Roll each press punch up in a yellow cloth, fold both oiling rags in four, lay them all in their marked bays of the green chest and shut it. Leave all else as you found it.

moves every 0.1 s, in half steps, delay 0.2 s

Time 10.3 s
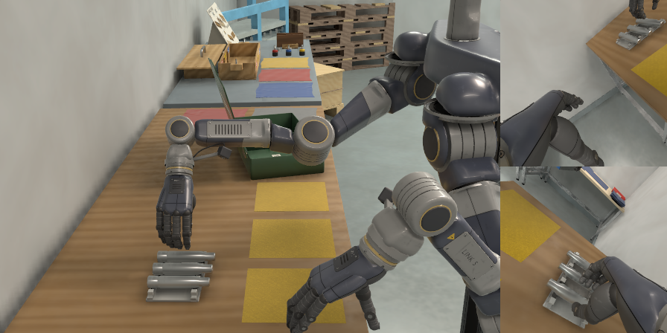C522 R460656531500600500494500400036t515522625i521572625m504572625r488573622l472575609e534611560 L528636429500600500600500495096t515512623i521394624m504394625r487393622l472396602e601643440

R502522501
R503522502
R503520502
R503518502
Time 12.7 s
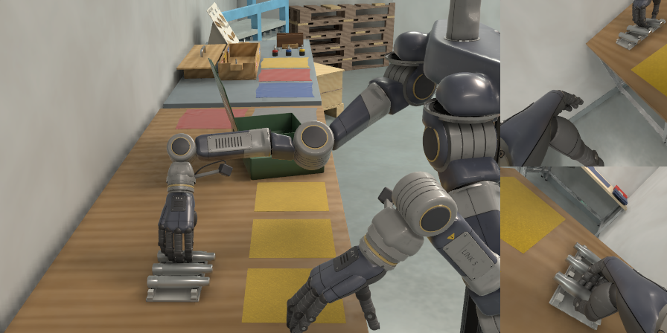C522 R460666531500600500494500400020t516530624i521565625m504565625r487564622l472562609e534614562 L528636429500600500600500495096t515512623i521394624m504394625r487393622l472396602e601643440

hold
R502494501
R502490501
R503484502
R503476502
R504474501
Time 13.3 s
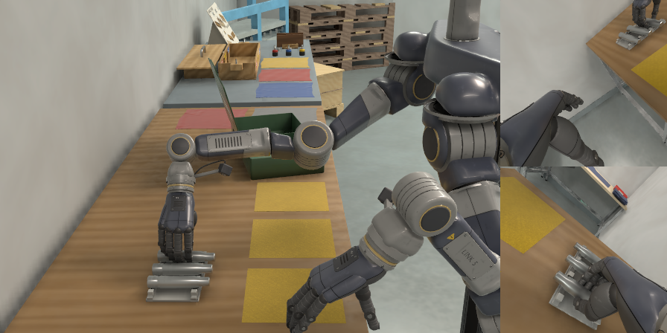C522 R460665531500600500494500400020t516530624i521565625m504565625r488564621l472562609e534614562 L528636429500600500600500495096t515512623i521394624m504394625r487393622l472396602e601643440

R502470501
R503472502
R502476504t501531487m501490497r500497499
R503480502
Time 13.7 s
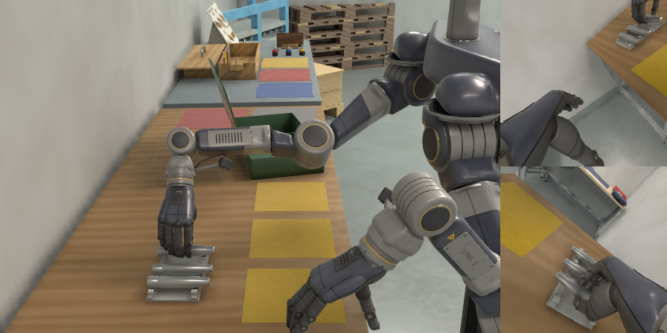C522 R460660531500600500494500400020t516530624i521565625m504565625r488564621l472562609e534613561 L528636429500600500600500495096t515512623i521394624m504394625r487393622l472396602e601643440

R502482501
R502486501
R503488502
hold
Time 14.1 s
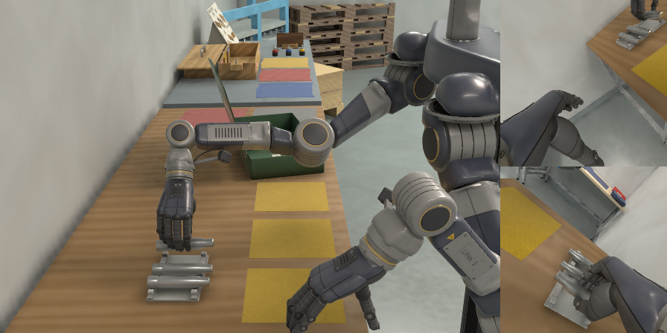C522 R460657531500600500494500400020t515530624i521565625m504565626r488564621l472562609e533612561 L528636429500600500600500495096t515512623i521394624m504394625r487393622l472396602e601643440

hold
hold
R506486506
R511476509500502500500m500490495
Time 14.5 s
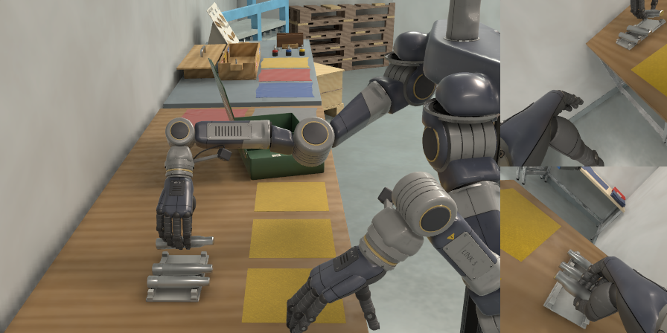C522 R460656531500600500494500400020t515530624i521565625m504565626r488564621l472562609e534612561 L528636429500600500600500495096t515512623i521394624m504394625r487393622l472396602e601643440

R514464514500504500500
R520460521500506500500e513500480
R525466534499516502500
R535478545500524500500
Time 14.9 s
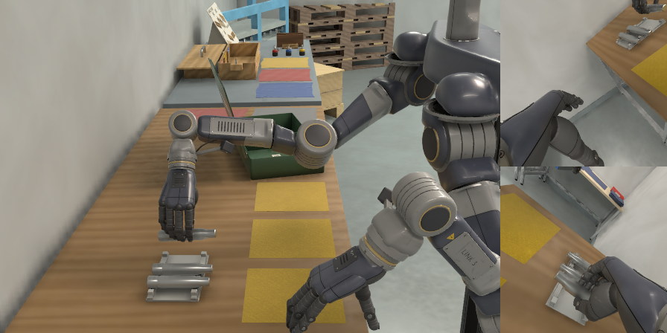C522 R462650534500600500491500400020t515530624i521565625m504565625r488564621l472562609e536612558 L528636429500600500600500495096t515512623i521394624m504394625r487393622l472396602e601643440

R542488557500528500500
R544494561500532500500
R545500562501534498500
R545500562501532498500
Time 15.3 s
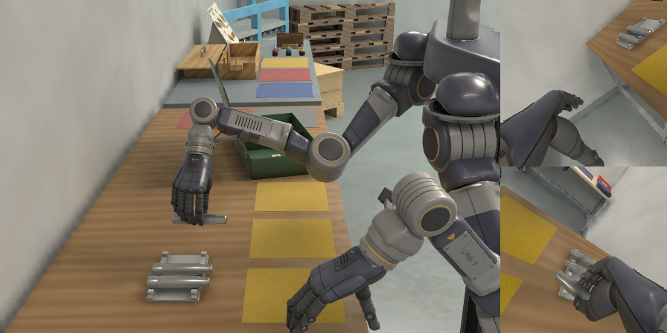C522 R470648545499600499471499404020t515530624i521565625m504565625r488564621l472562609e544621553 L528636429500600500600500495096t515512623i521394624m504394625r487393622l472396602e601643440

R545498562500532500500e531528490
R547498563500534500500e530526491
R547500563501534498500e527526496
R544500563501532498500e524524499
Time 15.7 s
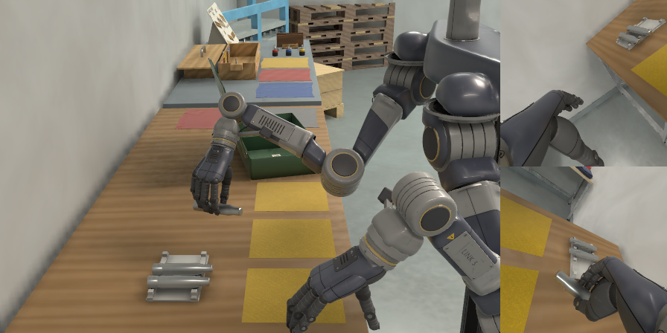C522 R480648558499600499447499415020t515530624i521565625m504565625r488564621l472562609e551629551 L528636429500600500600500495096t515512623i521394624m504394625r487393622l472396602e601643440

R544498563501532498500e522522503
R544498563501532498500e521520502
R545500562500532500500t501531487m501489495r500498500e519518501
R545498562500534500500
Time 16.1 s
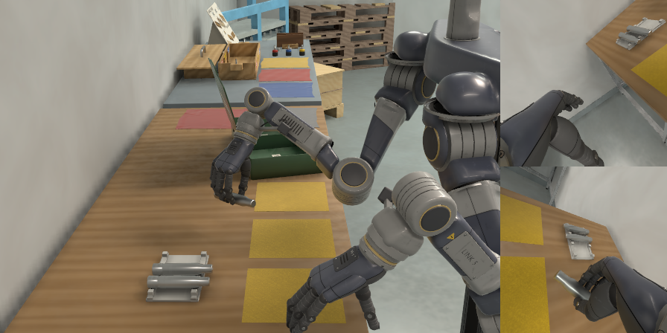C522 R490649572500600500428500431020t515530624i521565625m504565625r488564621l472562609e557634551 L528636429500600500600500495096t515512623i521394624m504394625r487393622l472396602e601643440

R545498562501534498500
R545498562501532498500
R544500563500532500500
R544500563500532500500e508510506
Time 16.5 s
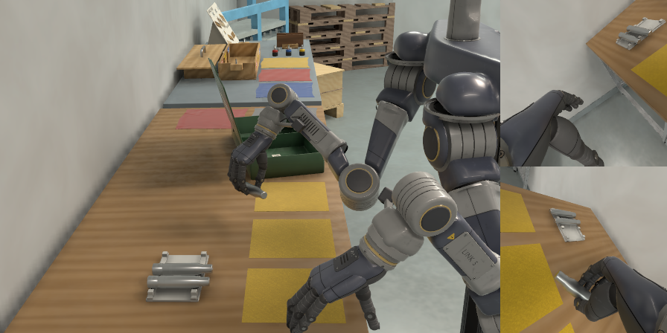C522 R499649585500600500413500451020t515530624i521565625m505565625r487564622l472562609e560638552 L528636429500600500600500495096t515512623i521394624m504394625r487393622l472396602e601643440

R545498562500532500500e505506503
R545498562500532500500e501508506
R543502558501534498500e504510508
R541504554501532498500e507510504
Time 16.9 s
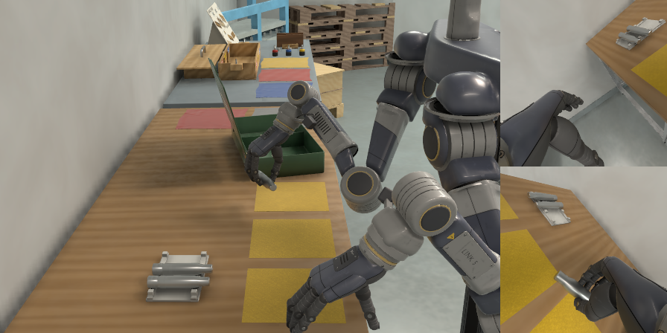C522 R509650599499600499403499474020t514530624i521565625m505565625r487564622l472562609e562640554 L528636429500600500600500495096t515512623i521394624m504394625r487393622l472396602e601643440

R542506549500528500500e508510506
R543512548500526500500e511512505
R546522543500520500500e518516505
R548532537501512498500e523520501
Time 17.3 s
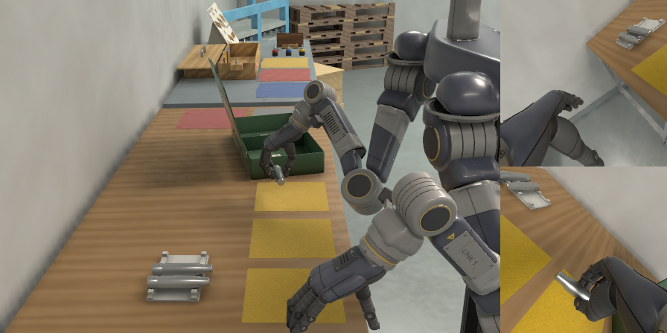C522 R517652610500600499400500497020t514530624i521565625m505565625r487564622l472562609e564643555 L528636429500600500600500495096t515512623i521394624m504394625r487393622l472396602e601643440

R542536528503510499500e531516497
R531536518500508500500e533510491
R519534511500504500500e527504489
R511532505
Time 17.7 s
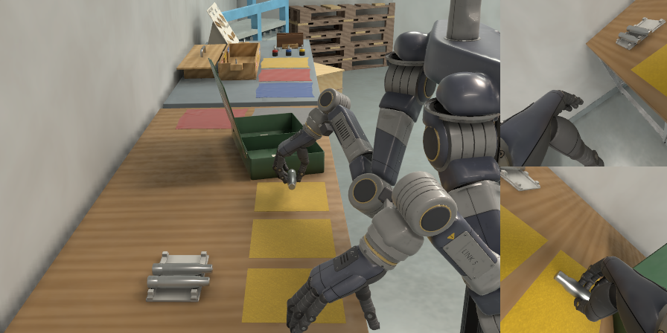C522 R526660616500600500400500505020t514530624i521565625m505565625r487564622l472562609e570646555 L528636429500600500600500495096t515512623i521394624m504394625r487393622l472396602e601643440

R505524503t503530488i499482494m500488494r500496499
R503514502
R502506501
R502500501
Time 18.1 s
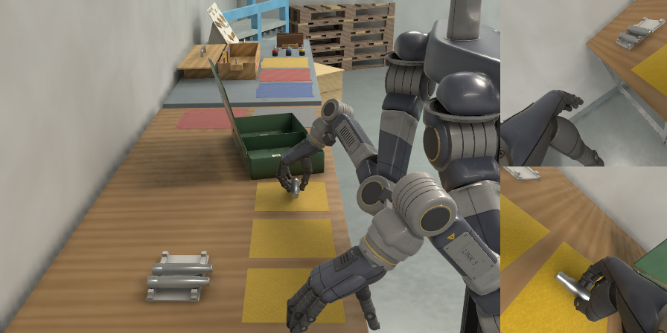C522 R527666616500600500400500506020t515530624i520565625m504565625r487563622l472562609e574646553 L528636429500600500600500495096t515512623i521394624m504394625r487393622l472396602e601643440

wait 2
R502498501
R502500501
R503502499500498500500
R503502499
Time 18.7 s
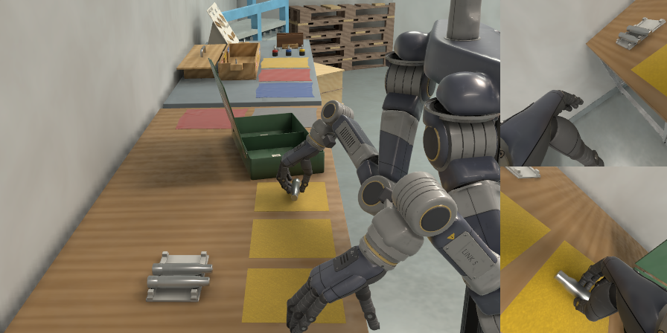C522 R527667617500600500400500506020t515530624i520565625m504565625r487563621l472562609e574646553 L528636429500600500600500495096t515512623i521394624m504394625r487393622l472396602e601643440

R503504502500498500500
R503504502500496500500
R503504502
R502504501497498501500t500531487r501499500
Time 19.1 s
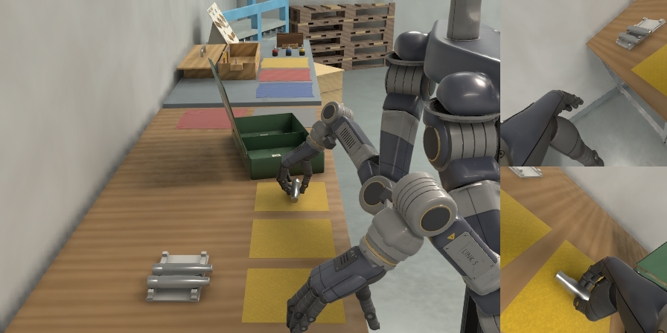C522 R527668616500600501400500504020t515530624i520565626m504564625r487562621l472562609e575646553 L528636429500600500600500495096t515512623i521394624m504394625r487393622l472396602e601643440

hold
hold
R501502503
hold
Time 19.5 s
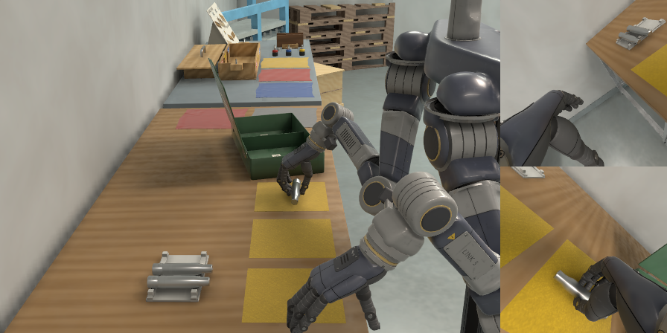C522 R527668616500600500400500503020t516530624i520565625m504564624r488563621l472562609e575646553 L528636429500600500600500495096t515512623i521394624m504394625r487393622l472396602e601643440

R502502501
hold
R503504502t500523492i500486496m500492497
Rt500508498i500495499m500497499r500499500
R502504501t500499500i500501500m500501500r500501500l500501500
Rt500498500i500502500m500502500r500502500l500503500
Rt500497500i500503500m500503500r500504500l500504500
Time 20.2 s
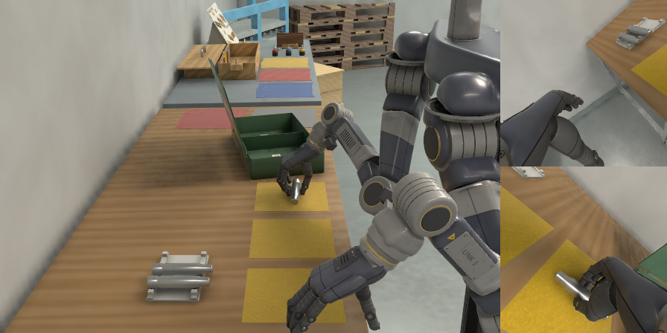C522 R527669616500600500400500503022t516528624i520566626m504565624r488564622l472562609e575646553 L528636429500600500600500495096t515512623i521394624m504394625r487393622l472396602e601643440

Rt500497500i500504500m500504500r500505500l500505500
Rt500494500i500504500m500504501r500506500l500509500
Rt500496500
Ri501501500m500502501
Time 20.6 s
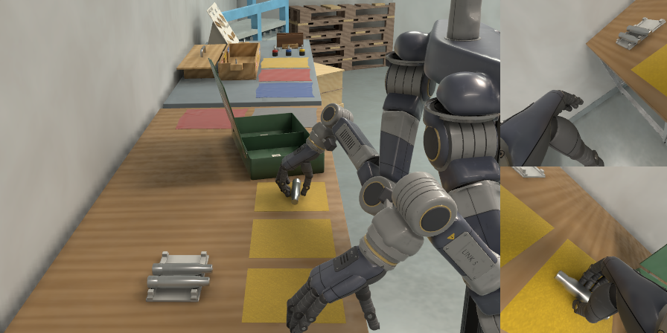C522 R527669616500600500400500502031t515524624i520570626m504569624r488569622l472569609e575646553 L528636429500600500600500495096t515512623i521394624m504394625r487393622l472396602e601643440

hold
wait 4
R503498502t500493500i500508500m500508500r500508500l501508500 L496498509500504500500t500492501i500508501m500508500r500508500l500506503
R503494502 L488500518500510500500t500489501i500512501m500512500r500512500l500509505
R501492503t500494500l500506500 L479500527500516500500t500487501i500513501m500512500r500512500
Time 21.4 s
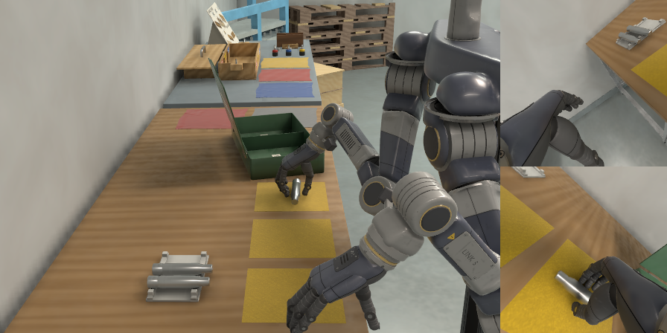C522 R527669616500600500400500502035t515522624i521572626m504571625r488572622l472574609e575646553 L528636429500600500600500494096t515512623i521395624m504394625r487393622l472396602e601643440

R501492503 L472500534500520500500t500488500i500511500m500512500r500512500l501506503
R502490501m500501500 L464502543500526500500t500488500i500511500m500512500r500512500l501509503
R502488501 L457502550500530500500t500488500i500510500m500512500r500512500l501510502
R502488501 L454502554499532502500t500488500i500511500m500512500r500512500l500513501
